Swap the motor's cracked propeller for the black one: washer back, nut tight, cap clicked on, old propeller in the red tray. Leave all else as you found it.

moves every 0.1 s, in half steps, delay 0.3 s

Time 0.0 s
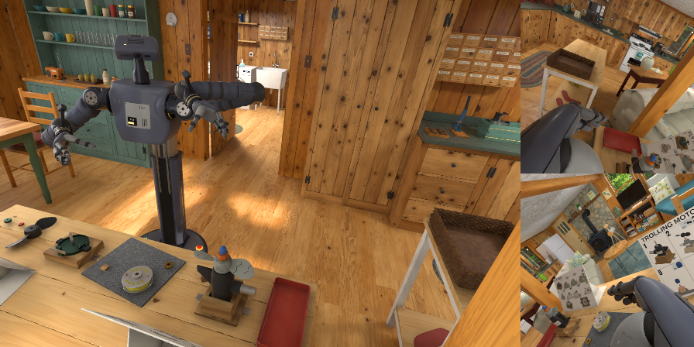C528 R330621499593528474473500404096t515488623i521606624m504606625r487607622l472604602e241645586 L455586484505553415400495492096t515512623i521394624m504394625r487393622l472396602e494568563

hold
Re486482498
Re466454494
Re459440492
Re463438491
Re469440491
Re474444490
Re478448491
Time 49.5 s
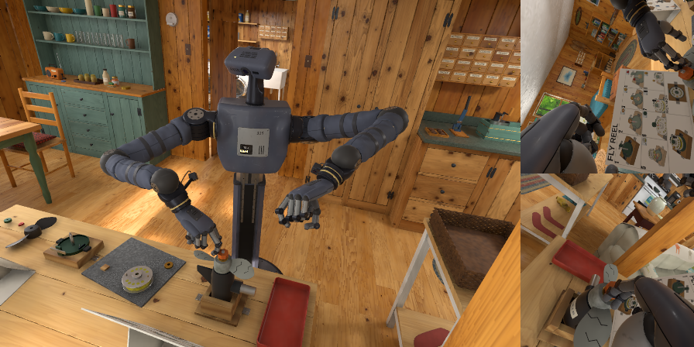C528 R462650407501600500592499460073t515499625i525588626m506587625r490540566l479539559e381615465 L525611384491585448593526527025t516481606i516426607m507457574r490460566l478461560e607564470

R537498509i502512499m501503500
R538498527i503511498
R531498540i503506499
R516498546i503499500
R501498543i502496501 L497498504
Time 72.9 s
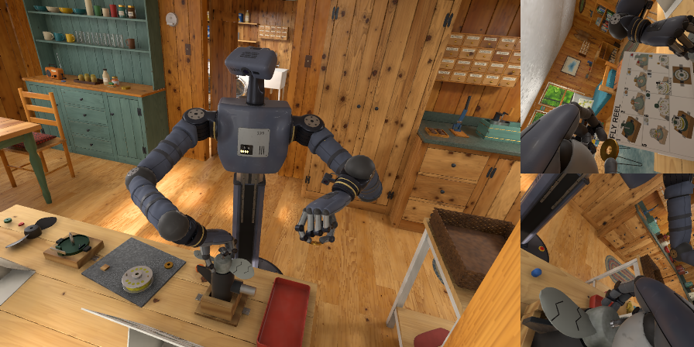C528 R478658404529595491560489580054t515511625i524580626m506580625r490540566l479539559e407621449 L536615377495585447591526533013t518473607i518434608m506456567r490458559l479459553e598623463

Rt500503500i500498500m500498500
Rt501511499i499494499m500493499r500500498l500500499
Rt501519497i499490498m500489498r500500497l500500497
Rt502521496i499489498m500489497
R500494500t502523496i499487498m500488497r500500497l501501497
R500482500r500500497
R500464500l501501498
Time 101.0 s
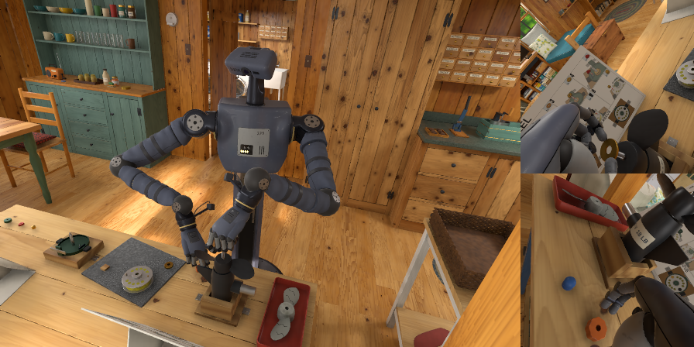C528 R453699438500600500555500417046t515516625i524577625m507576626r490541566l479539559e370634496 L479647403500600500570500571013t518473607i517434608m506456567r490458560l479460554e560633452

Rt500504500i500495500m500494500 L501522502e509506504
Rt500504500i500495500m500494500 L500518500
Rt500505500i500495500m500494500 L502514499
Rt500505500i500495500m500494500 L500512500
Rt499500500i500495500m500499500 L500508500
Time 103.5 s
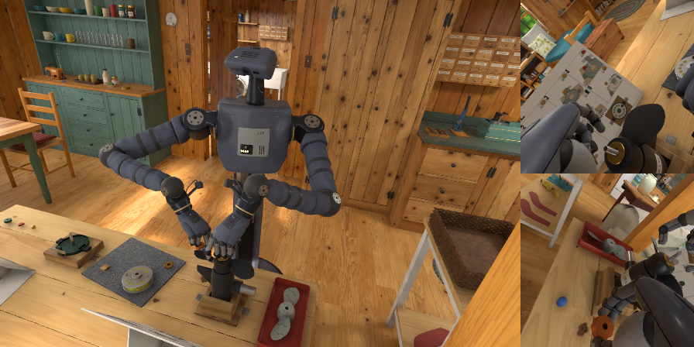C528 R456669434500600500587500450024t515524624i523564625m506563626r490543556l478541551e367618487 L479648403500600499570501571040t514491615i515415616m506457574r490460565l478460558e562633453

R524438468502464499500 L574482493481498504500l501501501
R526440465500464500500 L590494489477498504500
R530442463500464500500 L596500488477496504500
R530446460500464500500 L597506489477496504500
R530452456500464500500 L595510490477498504500
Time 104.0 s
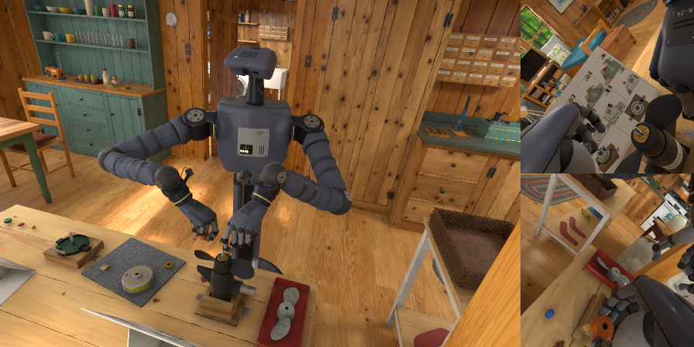C528 R462651426500600500599500483024t515524624i523564625m506563626r490543556l478541551e375616473 L495640400498599484569513571040t516491615i515416617m506457574r490460566l479461559e576634457

R533456452500466500500 L595512490477498504500
R536462450500466500500 L596512488476496502500
R538472449498464501500 L594514488476496502500
R538484449498466501500 L586514491479498503500
R529504458500472500500 L565510493483498503500
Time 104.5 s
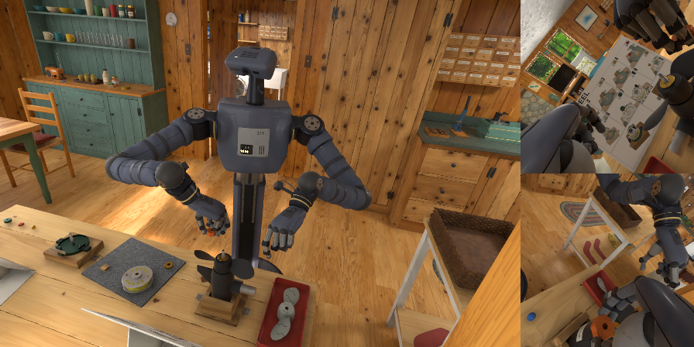C528 R471638413501600501599499517024t515524624i523564625m506563626r490543556l478541551e391613455 L522642397496592462566531568040t516491615i515416617m506457574r490460566l479461559e599638474

R518522471500480500500 L543508494489498501500
R507526484498490501500 L519504496496500500500
R502522495498496501500
R500512500
hold
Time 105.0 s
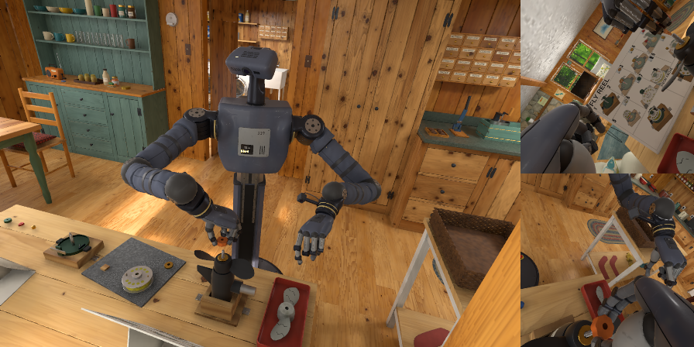C528 R478640403500600500592500539024t515524624i523564625m506563626r490543556l478541551e406612446 L538645394495586450564542564040t516491615i515416617m506457574r490460566l479461559e610637487

hold
L503500501
R503504501
R503508501e499496498 L498500501
R501510502
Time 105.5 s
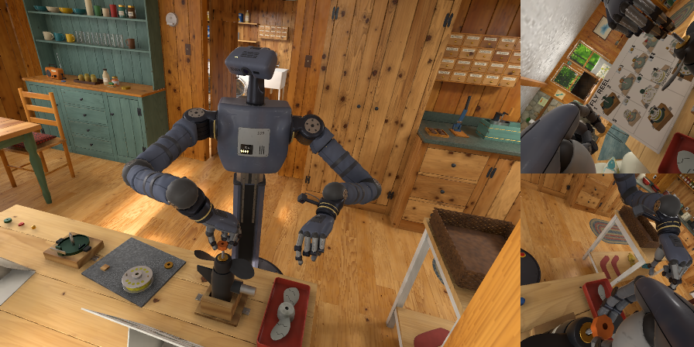C528 R478641403500600500592500540024t515524624i523564625m506563626r490543556l478541551e406613446 L538645394495586450564542564040t516491615i515416617m506457574r490460566l479461559e610637487

R500510500
R500512500
R501512502
R501512502
R500510500
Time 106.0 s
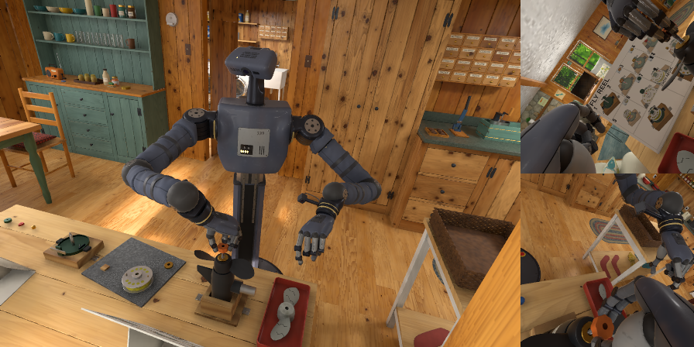C528 R479644403500600500592500540024t515524624i523564625m506563626r490543556l478541551e406613446 L538645394495586450564542564040t516491615i515416617m506457574r490460566l479461559e610637487

R500510500
R500512500
R500512500
R500510500
R500508500
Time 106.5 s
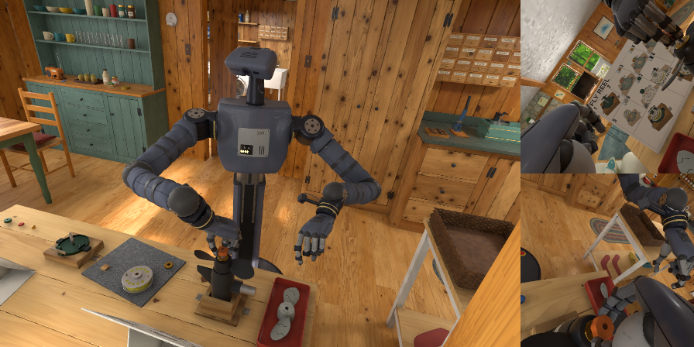C528 R479647404500600500592500540024t515524624i523564625m506563626r490543556l478541551e406615447 L538645394495586450564542564040t516491615i515416617m506457574r490460566l479461559e610637487

hold
hold
R500502500500532500500
R499502498500564500500
R499502498500576500500
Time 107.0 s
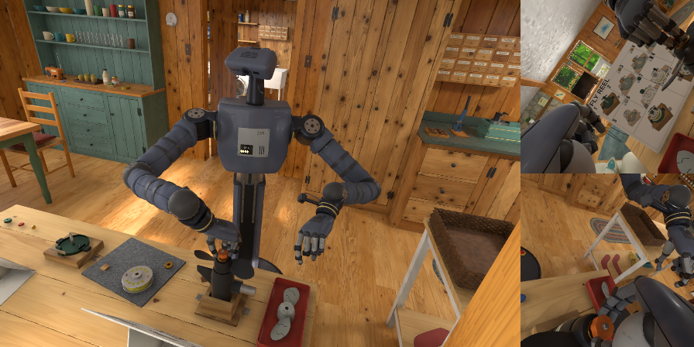C528 R479649404500600500592500540024t515524624i523564625m506563626r490543556l478541551e406616447 L538645394495586450564542564040t516491615i515416617m506457574r490460566l479461559e610637487

R499502498500578500500 L500500500
R499502498500576500500 L502500499
R499502498500576500500e468494520
R499502498500576500500 L499500498
R497502499500576500500
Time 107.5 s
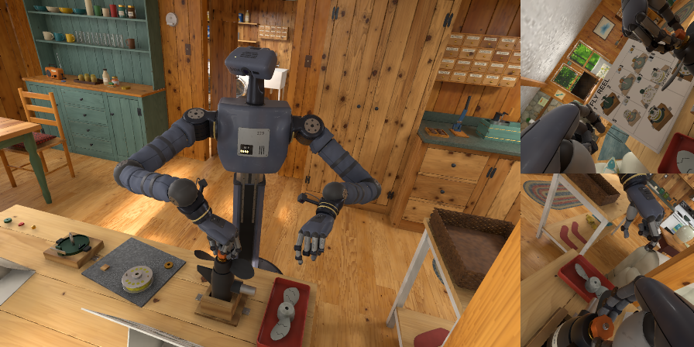C528 R479649403500600500596500474024t515524624i523563625m506563626r490543556l478541551e394617454 L538645394495586450564542564040t516491615i515416617m506457574r490460566l479461559e611637487

R497502499500576500500
R497502499500576500500 L500500500
R497502499500576500500
R497502499500576500500
R497502499500576500500e545508475
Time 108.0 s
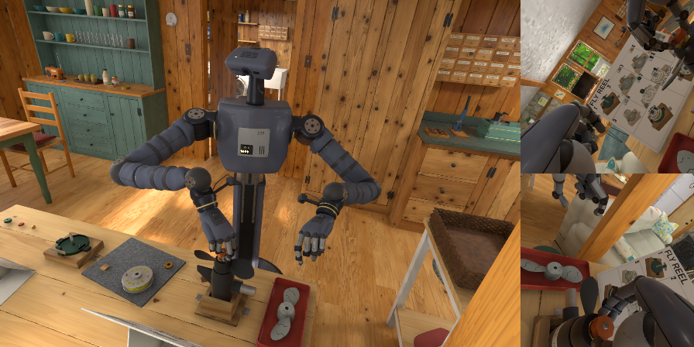C528 R479649403500600500554500416024t515524624i523563625m506564626r490543556l478541551e393617455 L538645394495586450564542564040t516491615i515416617m506457574r490460566l479461559e610637487

R497502499500572500500
R497502499501544502500
R498502501501514502500
hold
hold
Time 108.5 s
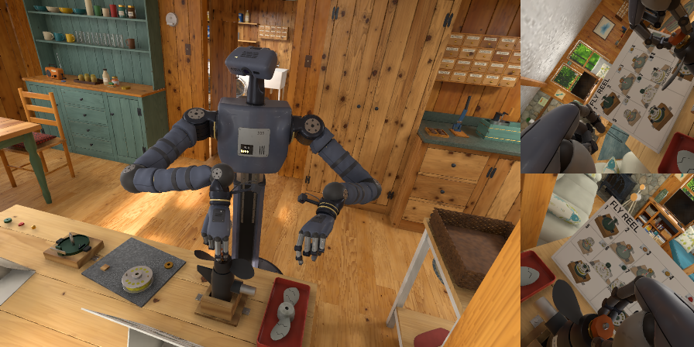C528 R478649403500600499495499400024t515524624i523563625m506563626r490543556l478541551e403620450 L538645394495586450564542564040t516491615i515416617m506457574r490460566l479461559e610637487

R500502500502500499500t501509498i499496499m500495498
Rt499500500i500499500m500500501
Rt500499500i500502500m500502500
R498502501t500498500i500503500m500503500
Rt500497500i500504500m500504500
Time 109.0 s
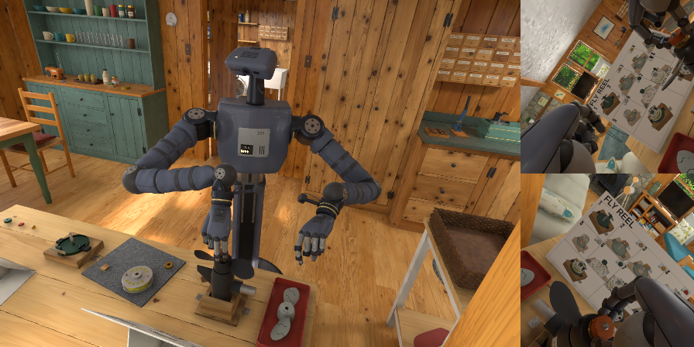C528 R478649403500600500494500400026t515523624i523564626m506564626r490543556l478541551e404620450 L538645394495586450564542564040t516491615i515416617m506457574r490460566l479461559e610637487

R502500499t500493500i500510500m500510500r500499502l500499501
Rt500486500i500517500m500517499r501497503l501497503
Rt500480500i500522500m500522499r500498506l501498505
Rt500483500i500519500m500519500r500499504
Rt500491500m500511500r500500503l500500502
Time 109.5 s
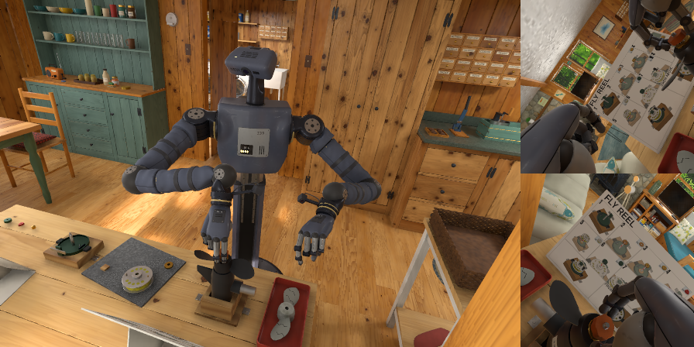C528 R478649403500600500494500400046t515515625i523576626m506576626r490541558l478540552e404620450 L538645394495586450564542564040t516491615i515416617m506457574r490460566l479461559e610637487

Rr500500502l500500502 L501500502
Rr500500502
R501500502500476500500r500500502
R501500502500434500500r500500502l501500502
R496500500500408500500r500500502e437480531 L497498499
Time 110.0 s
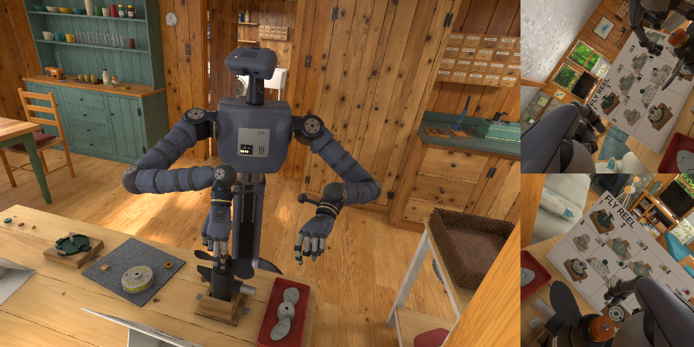C528 R478649403500600500494500400080t514499625i524594626m507594626r490540563l478539557e404620450 L538645394495586450564542564040t516491615i515416617m506457574r490460566l479461559e611637487

R494498501500400500500r500500502
R497498499499400498500l500500501
R501498497499404498500e480482509
R494496501499422498500
R476496511501458497500
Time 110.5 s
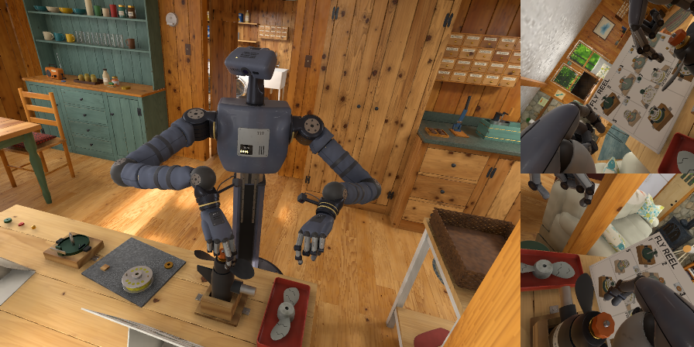C528 R478650403499600500568501427080t514499625i523594626m506594626r490540566l479539559e391616456 L537644394495586450564542564040t516491615i515416617m506457574r490460566l479461559e610637487

R467498519
R466498521
R472500511
R474500490
R471500477i500496500m500496500
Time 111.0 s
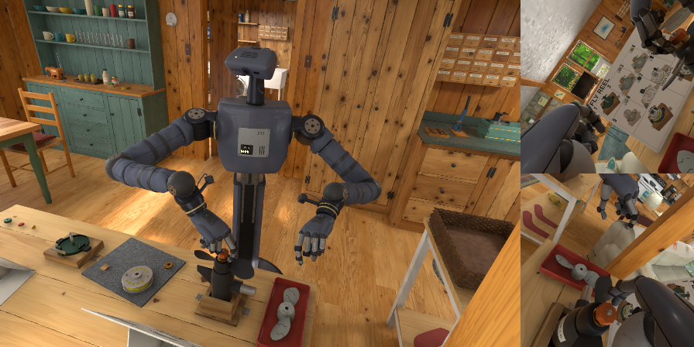C528 R472649406500600500590500456080t514499625i523595626m506595626r490540566l479539560e386614460 L538644394495586450564542564040t516491615i515416617m506457574r490460566l479461559e610637487

R465500483i498493501e487492510
R464500497i498489502e481490515
R469500515i499486502
R483500530500500500500i501484503
R498500542i502487502
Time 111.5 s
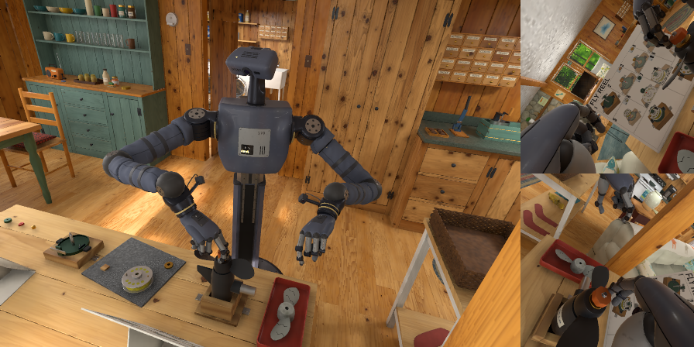C528 R466649403500600500590500455085t514499625i522604623m506594625r490540566l479539560e383613462 L538645394495586450564542564040t516491615i515416617m506457574r490460566l479461559e610637487

R515500547m500501500
R526500538i503499500 L504500503
R533504530i502505500
R539506520i501507499m502508500
R540506505m503513500
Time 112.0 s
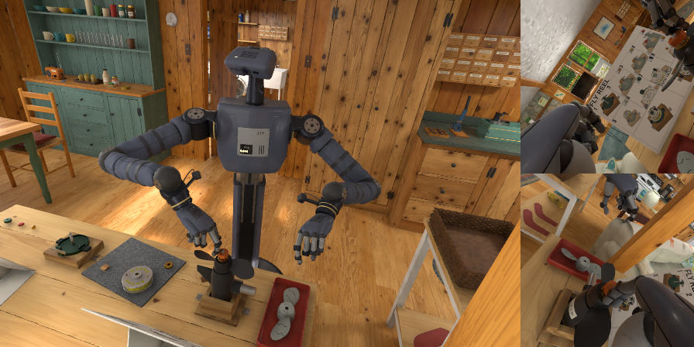C528 R464649411500600499589499454073t514499625i523587626m503588625r490540566l479539560e378612467 L537644394495586450564541564040t516491615i515416617m506457574r490460566l479461559e610637487

R534508488m503518501
R521508468i500501500m502521501
R503508452m500520500 L501504493500500500500
R489504451 L499502494
R477500463m497502499 L495500498
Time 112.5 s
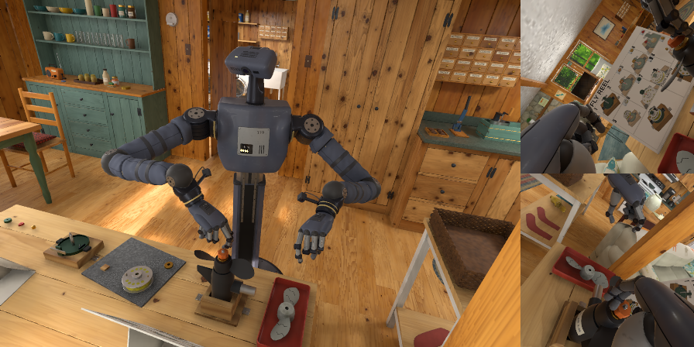C528 R472649413501600500590499456080t515499625i524594625m510595626r490540566l479539560e382614463 L538644395495586449564542564040t516491615i515416617m506457574r490460566l479461559e610637488

R469498474m498493500
R465498483i497494501m498491501
R465498494i496489502m499492501
R470500512i498486503
R480500530i500484503
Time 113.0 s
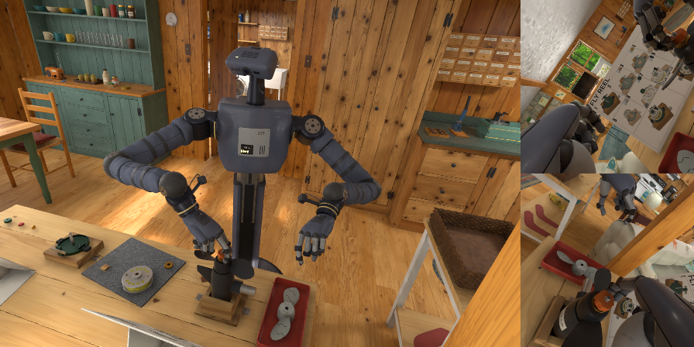C528 R468649404500600500590500456087t514499625i525604623m507598625r490540566l479539560e384614461 L538645394495586449564542564040t516491615i515416617m506457574r490460566l479461559e610637487

R497500543i501486502
R515500547i504491501e486494512
R526500538i503500500 L506498503
R533502530i502506500
R538504522i501507499m503507500
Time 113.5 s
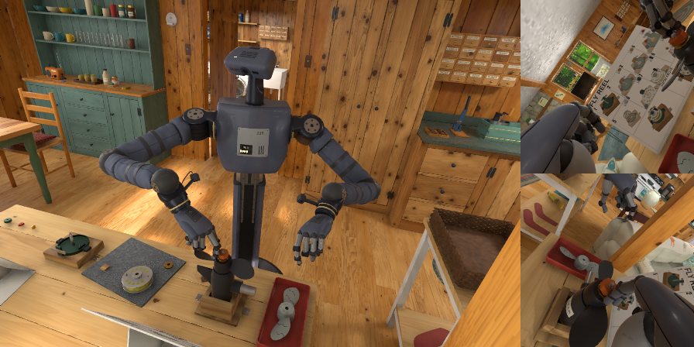C528 R463649410500600500589500454076t515499625i522587626m504593625r490540566l479539560e378613466 L537645394495586449564542564040t516491615i515416617m506457574r490460566l479461559e610637487

R540506510i500506499m503513500
R535508489m504518501
R524510468m503521501
R506510453m501524500
R488506450m498516499
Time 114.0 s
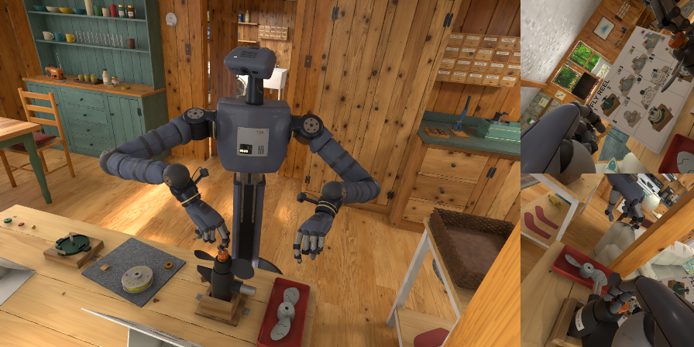C528 R470648415501600499589499455073t515499625i524594625m508581624r490540566l479539560e381613464 L538644395495586449564542564040t516491615i515416617m506457574r490460566l479461559e611637487

R476502461m498505499 L495502496
R469498474m497494501
R466498484i498493501m498489501 L497498504
R466498496i497489502
R470498512i499485503m499495500
